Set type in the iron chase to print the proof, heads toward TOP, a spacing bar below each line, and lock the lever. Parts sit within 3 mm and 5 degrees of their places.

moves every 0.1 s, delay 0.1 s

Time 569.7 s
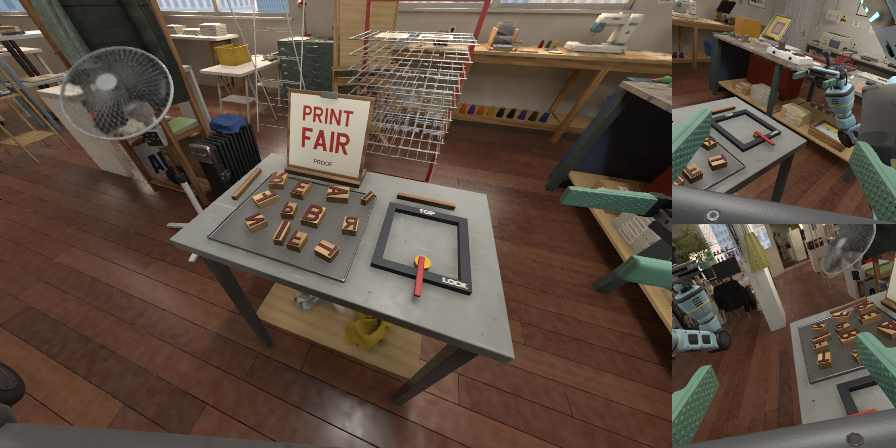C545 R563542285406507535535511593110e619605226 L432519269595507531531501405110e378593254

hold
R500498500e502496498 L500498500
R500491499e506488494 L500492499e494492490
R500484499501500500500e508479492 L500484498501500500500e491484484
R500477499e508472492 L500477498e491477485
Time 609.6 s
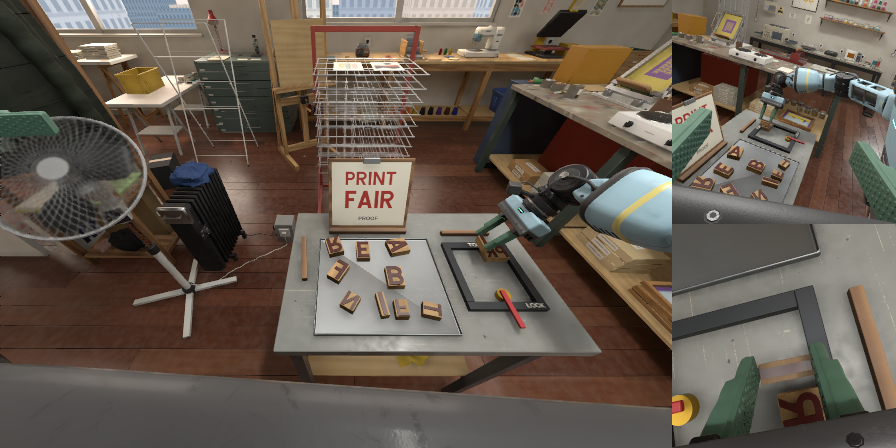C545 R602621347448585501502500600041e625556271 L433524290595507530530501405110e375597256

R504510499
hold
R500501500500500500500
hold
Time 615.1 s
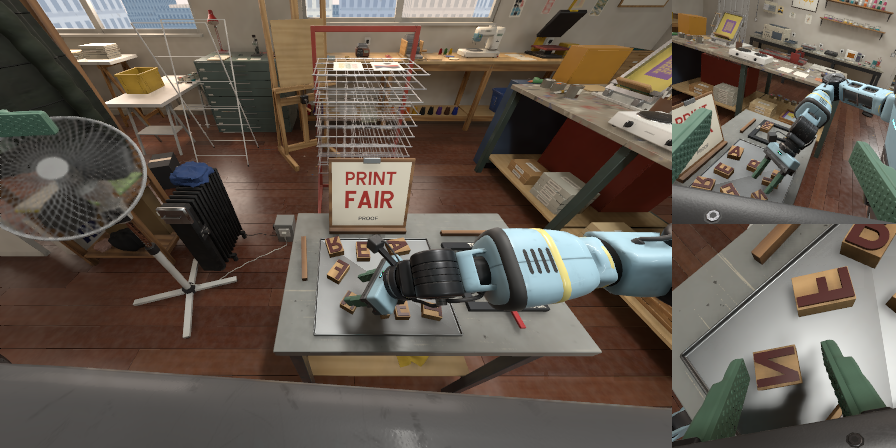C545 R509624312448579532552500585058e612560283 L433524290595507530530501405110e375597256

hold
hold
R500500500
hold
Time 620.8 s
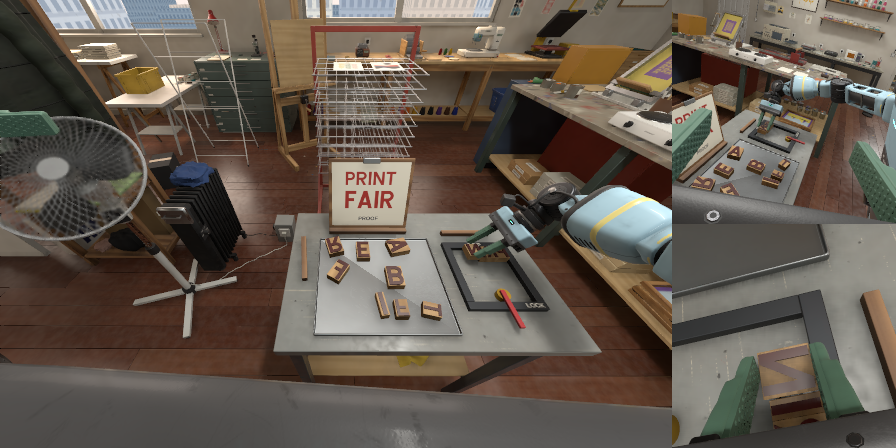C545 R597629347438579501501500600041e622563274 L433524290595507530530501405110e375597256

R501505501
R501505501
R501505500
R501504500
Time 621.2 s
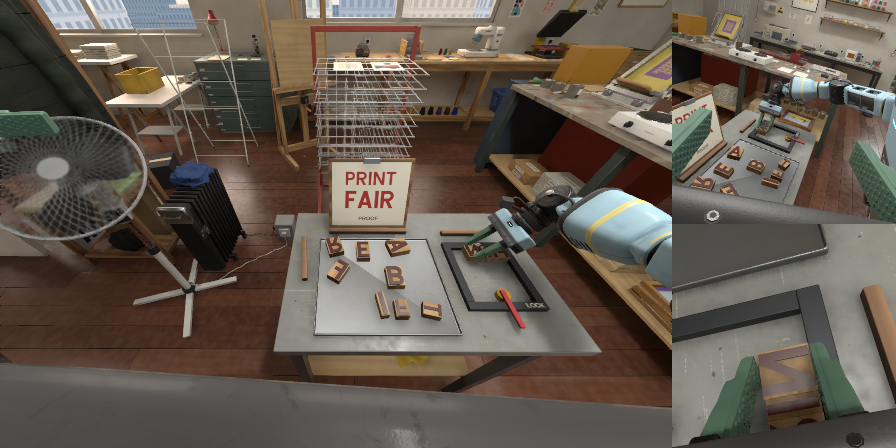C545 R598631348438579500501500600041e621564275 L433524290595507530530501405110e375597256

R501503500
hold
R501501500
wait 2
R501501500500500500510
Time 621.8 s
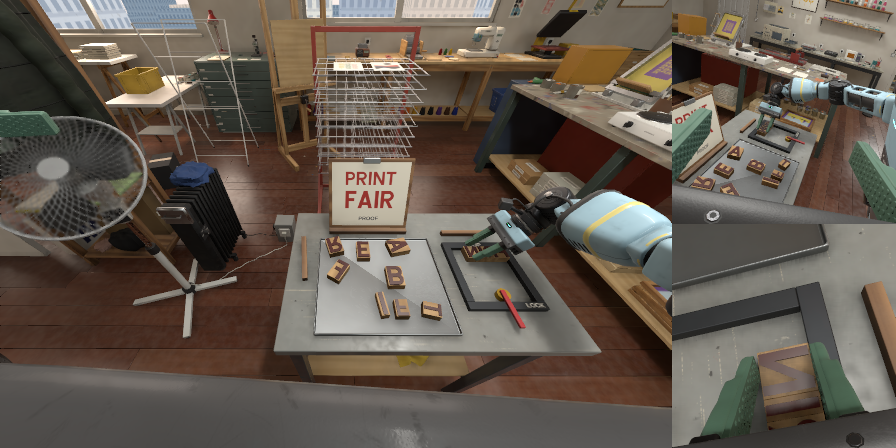C545 R598632348438578501501500600041e620565275 L433524290595507530530501405110e375597257

R501501500500500500505
hold
hold
R499496500
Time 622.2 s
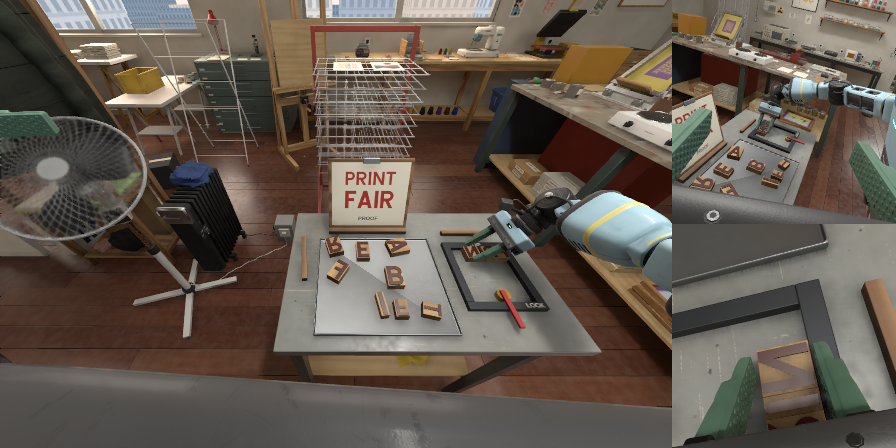C545 R598633348438578501501500600046e620565275 L433524290595507530530501405110e375597256

R499487500
R499479500500502500500
R495477496500508500500
R491481492500513500512
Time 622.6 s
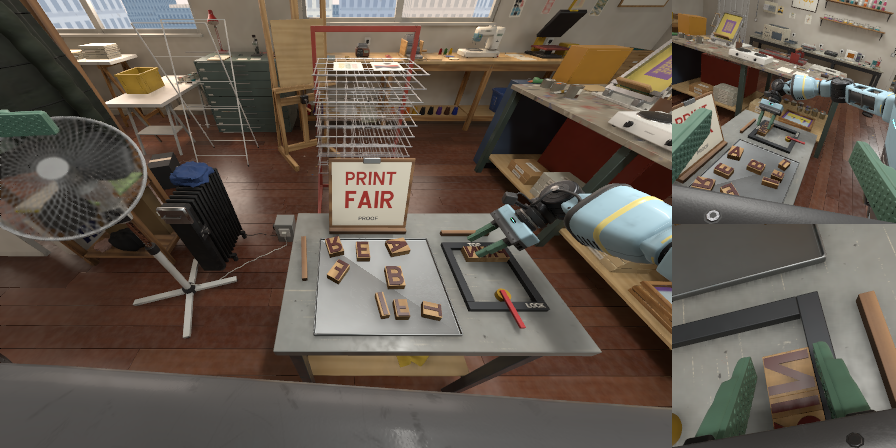C545 R597626347438579502504500600046e622563273 L433524290595507530530501405110e375597256

R489487490500517499500e525483471
R488492489500518499500
R487495488500519500500
R487496488500519500500
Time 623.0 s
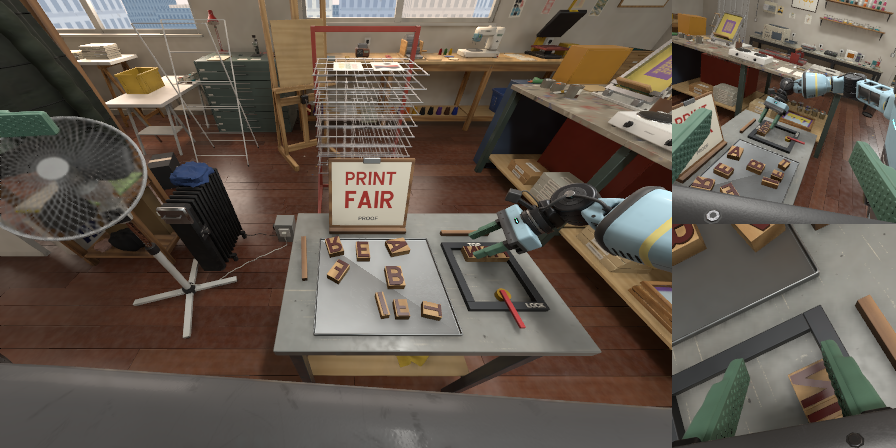C545 R593621343442579517528500596058e632556262 L433524290595507530530501405110e375597256

R487497488500519500500
R487497488499519500500
R486498487499519500500
R486498487500519500500
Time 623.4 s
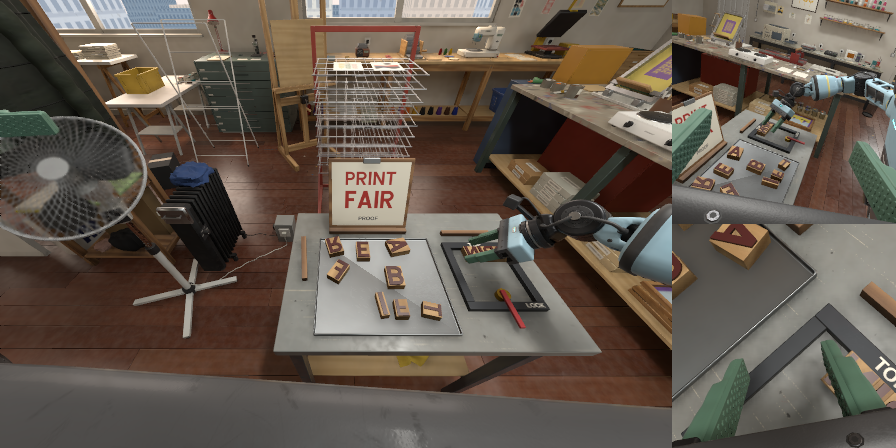C545 R586620337450580535557500582058e639552250 L433524290595507530530501405110e375597256

R486499486500519499500
R485499486499518499500
R485500486499518500500
R485500486500519500500
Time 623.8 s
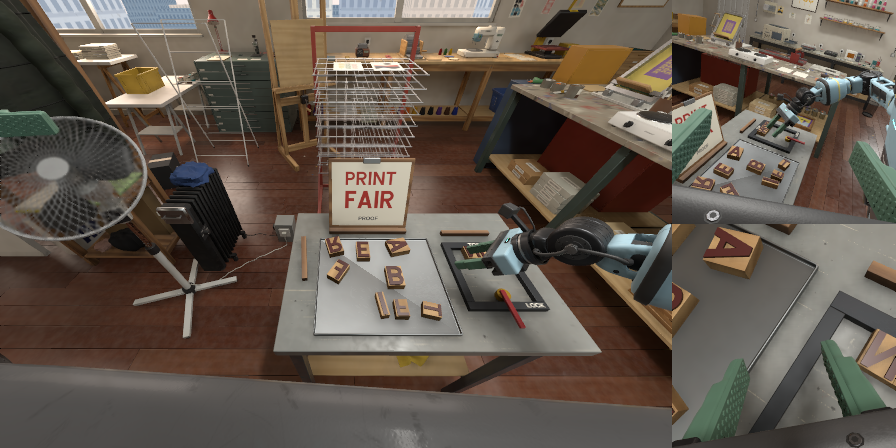C545 R580619332460580545575500567058e641550246 L433524290595507530530501405110e375597257

R485501485500519500500
R484500485499519500500
R484501485499519500500
R484501484500519500500
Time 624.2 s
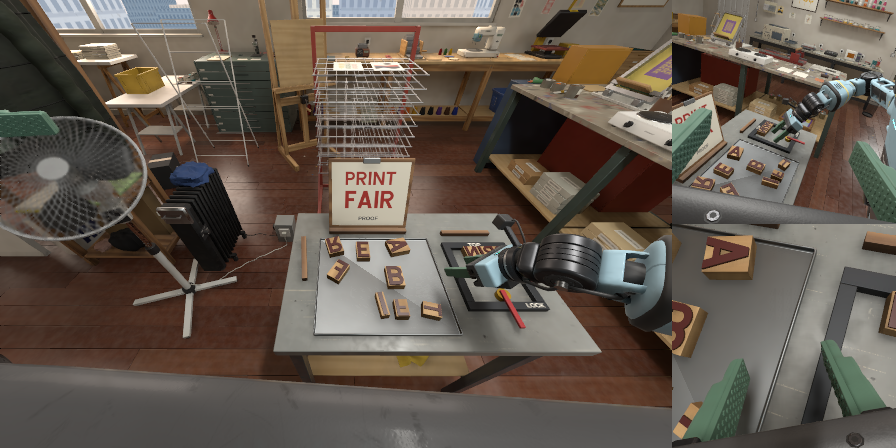C545 R573620325474580554590500544058e641551245 L433524290595507530530501405110e375597257

R484501483500519499500
R484501483500519499500
R483502483500520500500
R483503482500520500500
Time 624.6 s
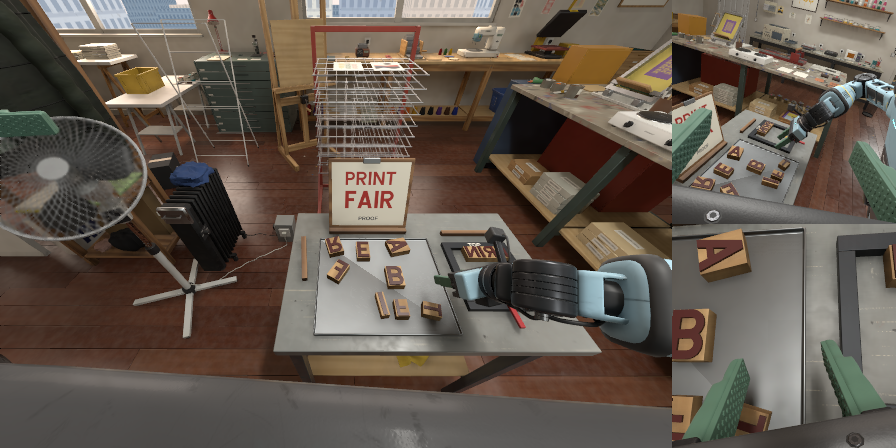C545 R567620318490580559599500517058e638554251 L433524290595507530530501405110e375597256

R484505481499519500500
R485506481499518500500
R487506483500516500500e480512528
R489507486500513500500e480508525
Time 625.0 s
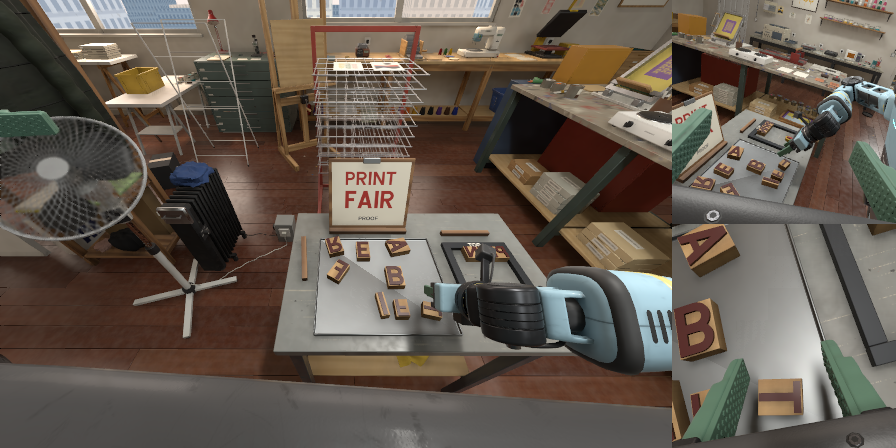C545 R560622310506581559599500490058e632560262 L433524290595507530530501405110e375597256

R493509490500509500500e484507518
R496510493500506500500
R498508496
hold
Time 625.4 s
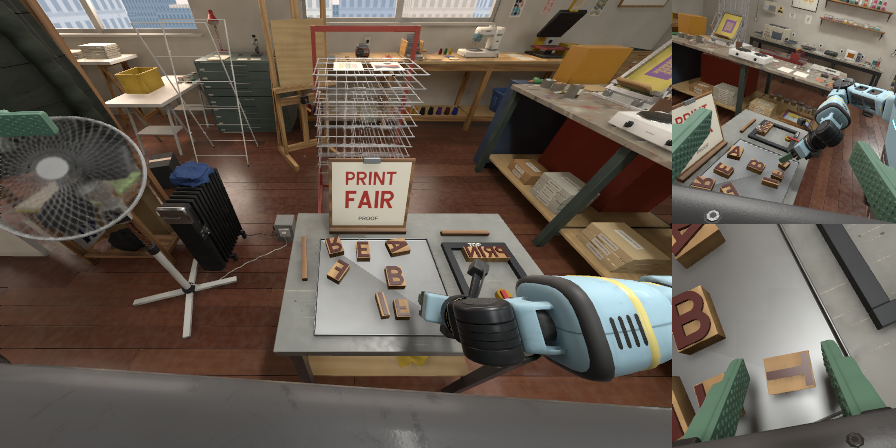C545 R557626306513581558597501477058e625563270 L433524290595507530530501405110e375597256

hold
hold
R501504501
R501509501499501499500
R500511500
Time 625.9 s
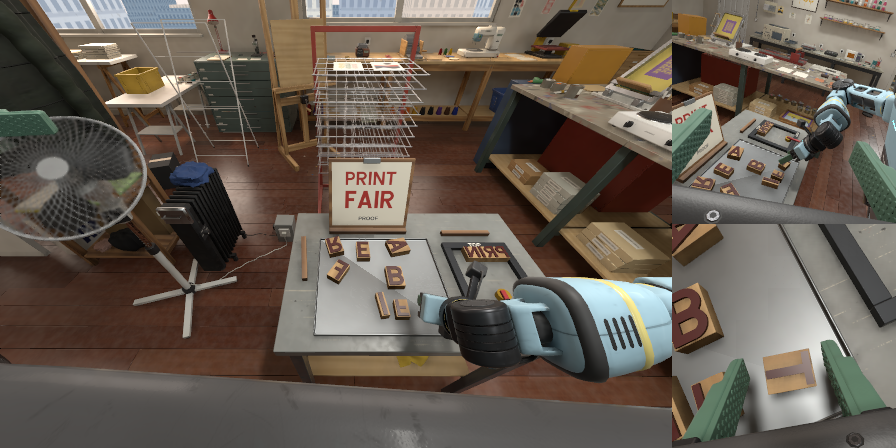C545 R557628306514581557597500477058e624565271 L433524290595507530530501405110e375597256

R499510500500500500500
R500508500
R501505500
R500503500
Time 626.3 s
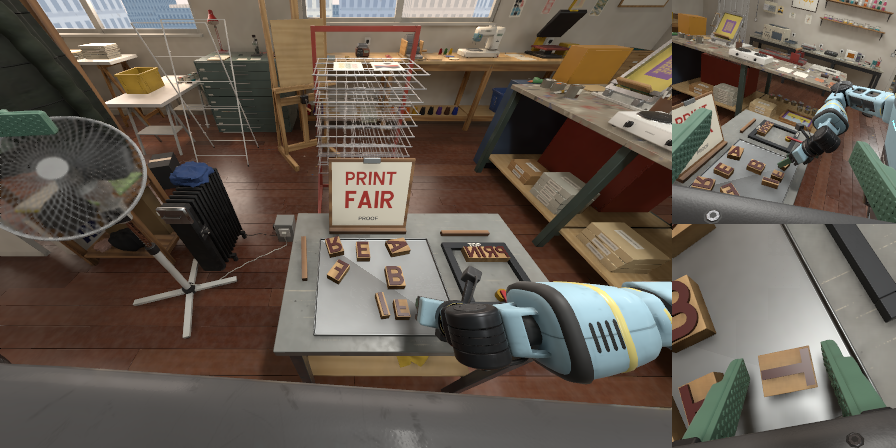C545 R557631306514581557597500477058e624567271 L433524290595507530530501405110e375596256

hold
hold
R500500499500500500474
hold
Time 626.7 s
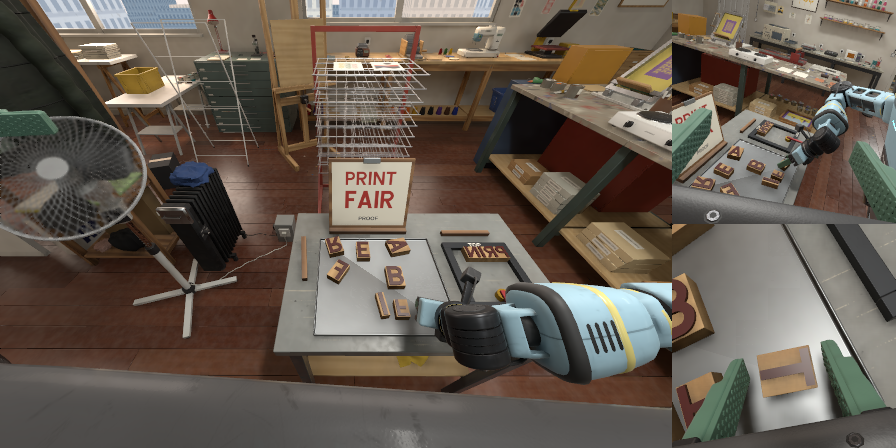C545 R557632306514581557597500477058e624567271 L433524290595507530530501405110e375596256

R500500500
hold
hold
hold
R500488500
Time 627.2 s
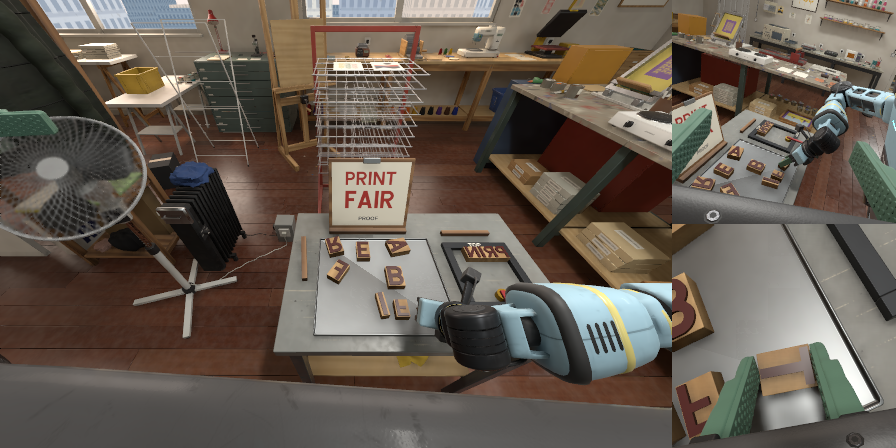C545 R557632306514581557597500477041e624567270 L433524290595507530530501405110e375596256

R500477501500499500500
R504474506500494500500e510478493
R507476513500489500500
R510483517500484500500
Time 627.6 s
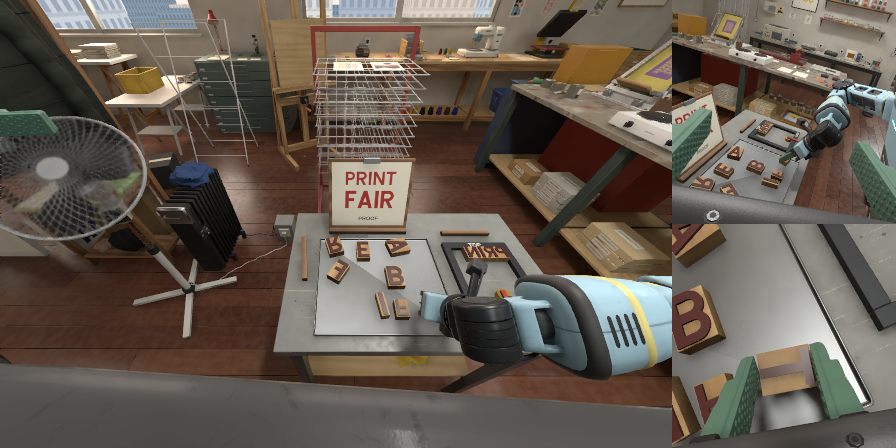C545 R558624307512581558598500480041e626562269 L433524290595507530530501405110e375596256

R512491519500482500500
R513494519500481501500
R513495519500481501500
R513497518500481500500
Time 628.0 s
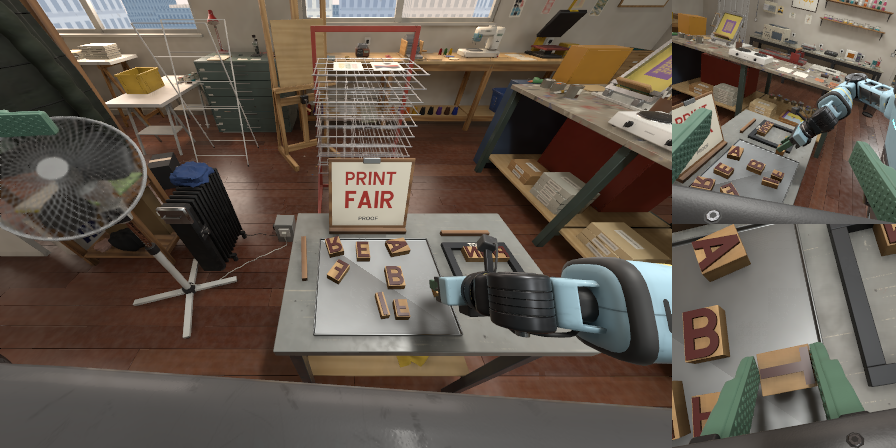C545 R562619315497581559600500506041e634555258 L433524290595507530530501405110e375597256

R513498518500481500500
R513498517500480500500
R513499516500480500500e505490488
R513499516500481500500
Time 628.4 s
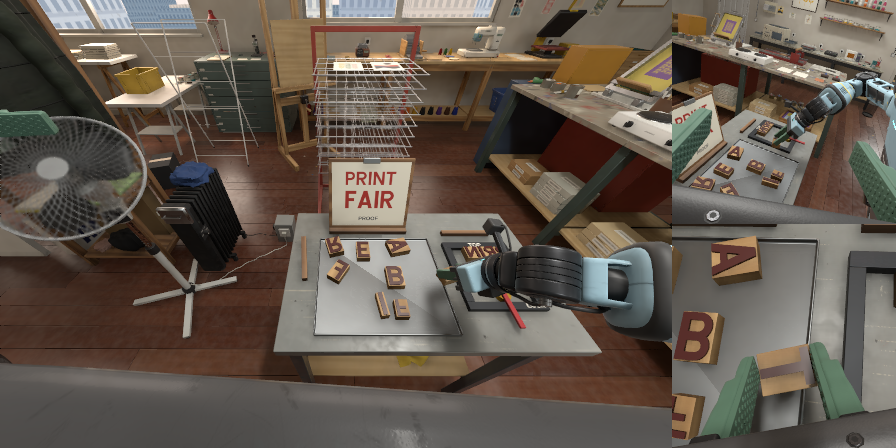C545 R568618322481581555594500534041e639552249 L433524290595507530530501405110e375597256

R513499516500481500500
R513500515499481500500
R512500515500481500500
R511500515500480500500
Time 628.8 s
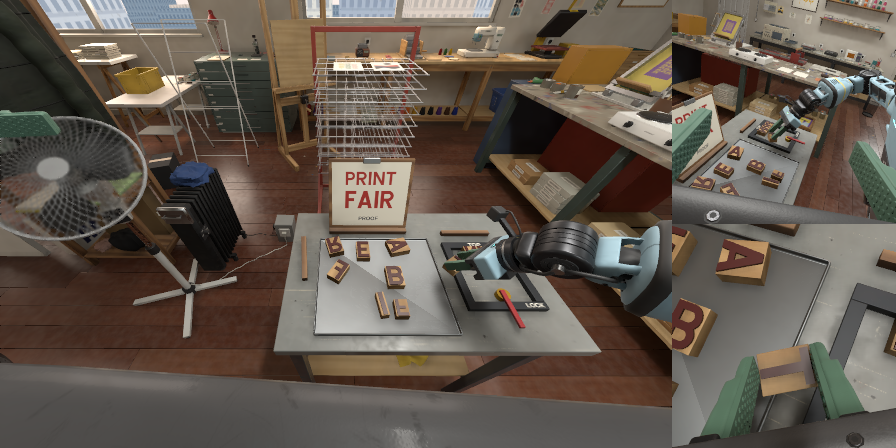C545 R573618329466581547581500558041e640549248 L433524290595507530530501405110e375597256

R511500514500480500500
R511501513500480500500
R511501513500480500500
R511502513500481501500
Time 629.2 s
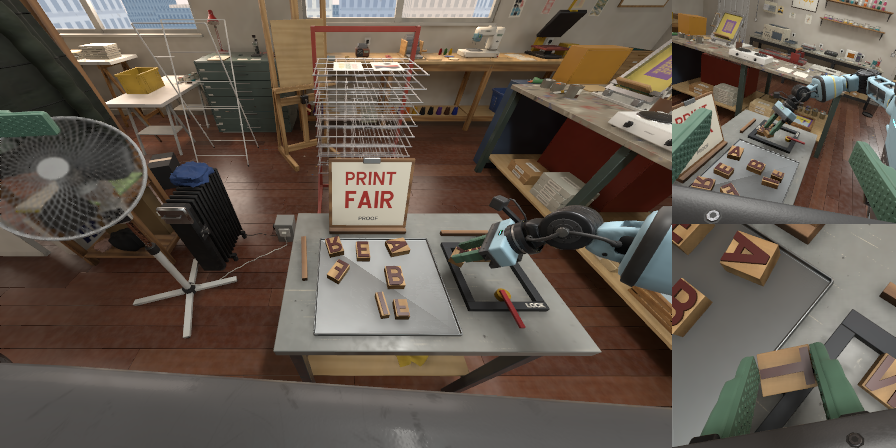C545 R578618336454581536561500579041e638549251 L433524290595507530530501405110e375597257

R510502513500481501500
R509503512501480500500
R509503512501480500500
R509504511500481500500
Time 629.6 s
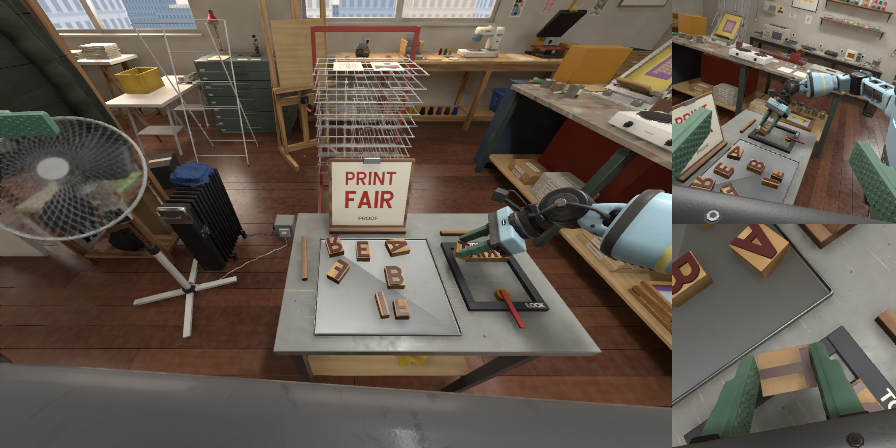C545 R583619341445581521536500593041e635553259 L433524290595507530530501405110e375597256

R509506511500482500500
R508508509500484500500
R507509508500486500500
R505512505500490499500
